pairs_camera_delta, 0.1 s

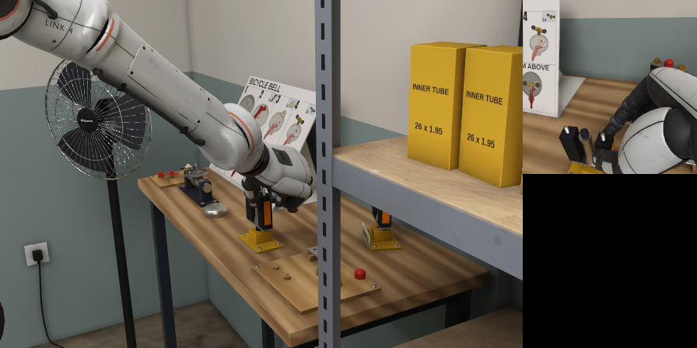R 8 48 1172, -21 58 79, 90 -19 38, 6, tips 22 47 177, 22 86 178, 9 63 91, -14 60 81, -31 58 74. Camera 506, -4 -95 -30

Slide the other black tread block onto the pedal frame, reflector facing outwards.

position x=+0 y=+0 z=+0 rotation rx=-0.1 ry=+0.0 rz=+0.0 grip=-1 thumb thumb_x=+0 thumb_y=-1 thumb_z=+0 index index_x=+0 index_y=+1 index_z=+0 middle middle_x=+0 middle_y=+0 middle_z=+0 ring ring_x=+0 ring_y=+0 ring_z=+0 little little_x=+1 little_y=+0 little_z=+0
